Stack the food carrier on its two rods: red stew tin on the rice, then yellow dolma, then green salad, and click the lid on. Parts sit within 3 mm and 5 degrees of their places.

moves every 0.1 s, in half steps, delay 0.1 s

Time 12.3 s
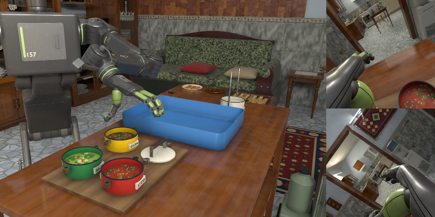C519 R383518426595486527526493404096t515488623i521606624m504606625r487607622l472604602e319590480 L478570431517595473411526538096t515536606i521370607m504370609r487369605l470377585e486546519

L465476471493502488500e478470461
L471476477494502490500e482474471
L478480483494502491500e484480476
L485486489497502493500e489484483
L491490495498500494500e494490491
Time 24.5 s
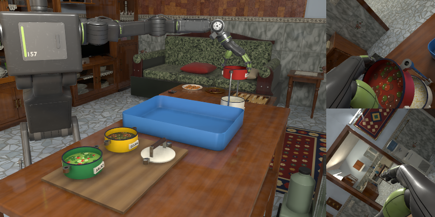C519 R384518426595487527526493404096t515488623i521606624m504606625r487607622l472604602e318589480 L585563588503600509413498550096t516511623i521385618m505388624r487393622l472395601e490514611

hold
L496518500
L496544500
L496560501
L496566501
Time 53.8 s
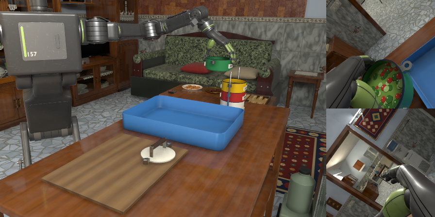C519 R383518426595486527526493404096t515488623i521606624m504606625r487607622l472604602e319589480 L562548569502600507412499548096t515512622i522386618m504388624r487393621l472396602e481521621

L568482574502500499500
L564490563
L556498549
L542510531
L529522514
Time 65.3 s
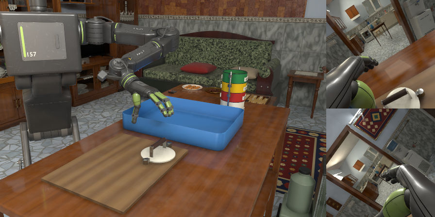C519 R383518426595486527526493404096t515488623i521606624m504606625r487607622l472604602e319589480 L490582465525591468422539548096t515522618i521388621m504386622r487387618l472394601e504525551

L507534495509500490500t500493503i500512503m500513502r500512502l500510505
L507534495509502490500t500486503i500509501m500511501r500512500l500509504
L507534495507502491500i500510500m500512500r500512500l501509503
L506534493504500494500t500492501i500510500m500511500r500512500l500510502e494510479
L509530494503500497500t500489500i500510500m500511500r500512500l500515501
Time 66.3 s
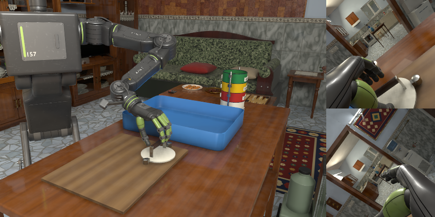C519 R383519426595486527526493404096t515488623i521606624m504606625r487607622l472604602e319589480 L496600462534591475426542553052t515490625i521423626m504424626r487425622l472426610e501532542

Lt500490500r500502500
Lt500493499i500507499m500505499
Lt500495500i500507500m500506500r500505500l500505500
Lt500495500i500506500
Li500505500m500505500r500505500l500505500
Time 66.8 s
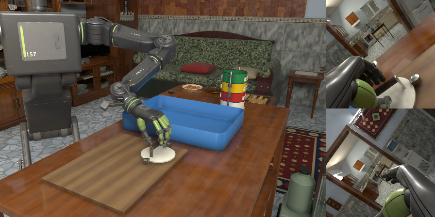C519 R383519426595486527526493404096t515488623i521606624m504606625r487607622l472604602e319589480 L496600461534591475426542553030t515477624i521433625m504432625r487430622l472428609e501532542

Lt500495500i500506500m500506500r500505500l500505500
Lt499495500i500506500m500506500r500505500l500505500
Lt499495500i500501500m500505500r500505500l500506500
Lt500495500m500506500r500505500l500506500
Lt500494500m500506500r500505500l500506500
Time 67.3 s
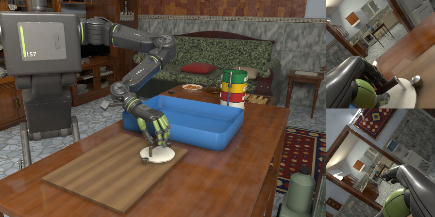C519 R383519426595486527526493404096t515488623i521606624m504606625r487607622l472604602e319589480 L496600461534591475426542553015t515470625i521440626m504440626r487438622l472437609e501532542

Lt501495499i500505499m500502499r500507500l500506500
Lt501489496i499509497m500503497
Lt501483493i499511496m500505496r501503499
Lt501482494r501503499
L498496501t501482494i500509497l501501500
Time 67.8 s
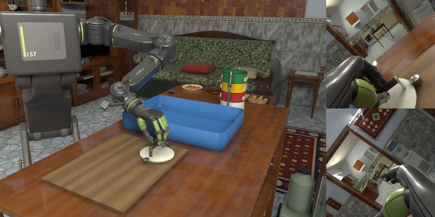C519 R383519426595486527526493404096t515488623i521606624m504606625r487607622l472604602e319589480 L496600461534591475426542553011t515468624i521441625m504442625r487445622l472445609e501532542

L498490501r500502499
L499480503
L501464504i499510497
L503446507
L511422517e513460533
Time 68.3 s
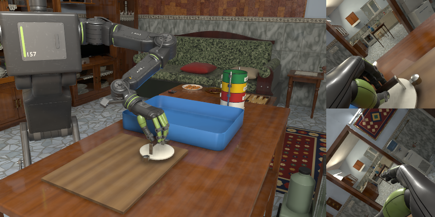C519 R383519426595486527526493404096t515488623i521606624m504606625r487607622l472604602e319589480 L496597462534591475426542553011t516467624i521441625m504442625r487445622l473446609e501531544

L522408528e516450552
L534406542e516452573
L543414554
L553424563
L561430566t499483495
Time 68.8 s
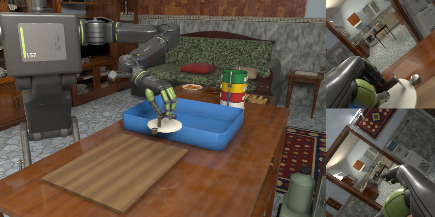C519 R383519426595486527526493404096t515488623i521606624m504606625r487607622l472604602e319590480 L503575470534591475426542553011t516467624i521441626m504442625r487445621l473446609e505520560

L565440571500498500500
L567446572
L568452574
L569456576
L570462578499498498500
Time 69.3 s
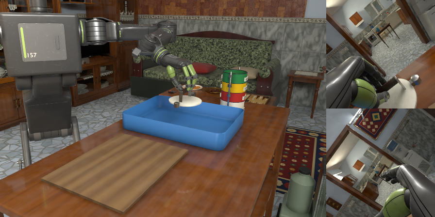C519 R383519426595487527526493404096t515488623i521606624m504606625r487607622l472604602e319590480 L521560489534591475426542552011t515468625i521441626m504442625r487445621l473446609e501520590

L570464580
L567468583500498500500
L566470586498498501500
L563472587
L561474590500498500500e458520551
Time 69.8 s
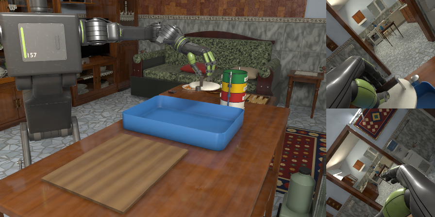C519 R384518426595487527526493404096t515488623i521606624m504606625r487607622l472604602e319590480 L540552511534591475425542551011t515468625i521441626m504442625r487445621l473446609e490523610

L558478593
L557480594499498498500
L555484594
L551482596502498499500
L550484599502496499500e473504524
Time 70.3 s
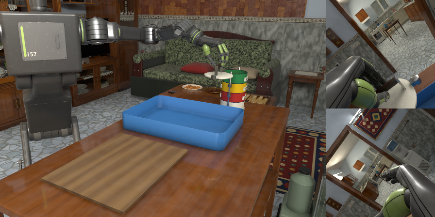C519 R383518426595486527526493404096t515488623i521606624m504606625r487607622l472604602e319589480 L557547535535591476425543550011t515468625i521441626m504442625r487445621l473446609e480526622

L548486599t499483494m500504499e479508517
L545488598
L544490599
L544492601
L545494598
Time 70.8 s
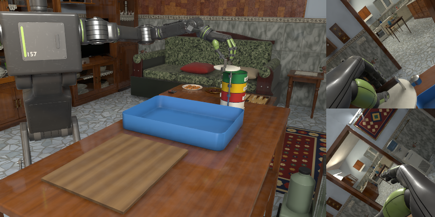C519 R383518426595486527526493404096t515488623i521606624m504606625r487607622l472604602e319589480 L570544562535591476424542549011t515467624i521441626m503442625r487444622l473446609e474527627

L545496592e513514489
L543498586e517518483
L535504566502498499500
L523508542
L509506518
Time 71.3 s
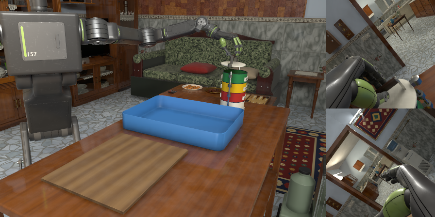C519 R383518426595487527526493404096t515488623i521606624m504606625r487607622l472604602e318589480 L582544586535591476424542549011t515467624i521441626m503442626r487444622l473446609e477530624

hold
L497496499
L497496499500500500500
hold
L499498498
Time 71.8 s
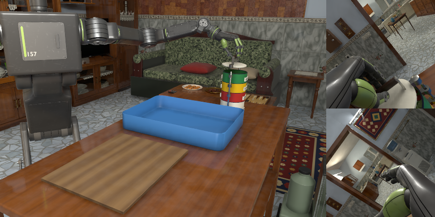C519 R383518426595486527526493404096t515488623i521606624m504606625r487607622l472604602e318589480 L583546588535591477424542549011t515467624i521441626m503442626r487444622l473446609e477530624

L502502495499506498500
L504506490497512499500
L504510490497510499500
L503514490497508499500
L500514496t498483494m501504498
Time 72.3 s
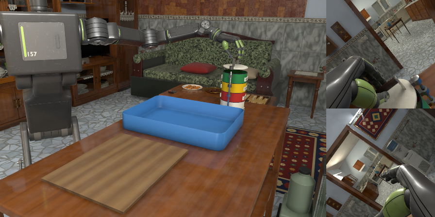C519 R383518426595487527526493404096t515488623i521606624m504606625r487607622l472604602e318589480 L585548586534590473427544553011t515467624i521441626m503442626r487444622l473446609e480531622

L497514497
L497516499
L497516499
hold
L497500499
